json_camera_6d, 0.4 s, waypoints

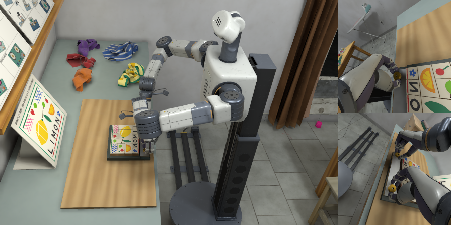R -125 73 1822, -7 79 61, -12 60 -79, 25, tips 15 26 124, 24 67 125, 5 66 125, -10 43 56, -22 42 51. L -113 176 1688, -7 79 60, -49 -55 67, 24, tips 14 -27 124, 24 -66 125, 6 -67 125, -10 -43 56, -22 -41 51. Base. Camera 2029, 7 -79 -61
{"right": {"position": [-0.125, 0.073, 1.822], "rotation": [0.990, 0.132, -0.054, -0.123, 0.598, -0.792], "gripper": 0.025, "thumb": [0.015, 0.026, 0.124], "index": [0.024, 0.067, 0.125], "middle": [0.005, 0.066, 0.125], "ring": [-0.010, 0.043, 0.056], "little": [-0.022, 0.042, 0.051]}, "left": {"position": [-0.113, 0.176, 1.688], "rotation": [-0.867, 0.250, -0.431, -0.493, -0.554, 0.670], "gripper": 0.024, "thumb": [0.014, -0.027, 0.124], "index": [0.024, -0.066, 0.125], "middle": [0.006, -0.067, 0.125], "ring": [-0.010, -0.043, 0.056], "little": [-0.022, -0.041, 0.051]}, "base": [0.000, 0.000, 0.000]}

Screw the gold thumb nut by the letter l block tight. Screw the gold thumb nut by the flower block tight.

{"right": {"position": [-0.127, 0.073, 1.821], "rotation": [0.829, -0.288, 0.479, 0.554, 0.537, -0.637], "gripper": 0.026, "thumb": [0.015, 0.027, 0.124], "index": [0.024, 0.067, 0.125], "middle": [0.006, 0.067, 0.125], "ring": [-0.010, 0.041, 0.065], "little": [-0.021, 0.040, 0.057]}, "left": {"position": [-0.114, 0.177, 1.688], "rotation": [-0.337, 0.552, -0.763, -0.939, -0.257, 0.229], "gripper": 0.026, "thumb": [0.015, -0.025, 0.124], "index": [0.024, -0.066, 0.125], "middle": [0.007, -0.066, 0.125], "ring": [-0.010, -0.042, 0.060], "little": [-0.021, -0.039, 0.056]}, "base": [0.000, 0.000, 0.000]}
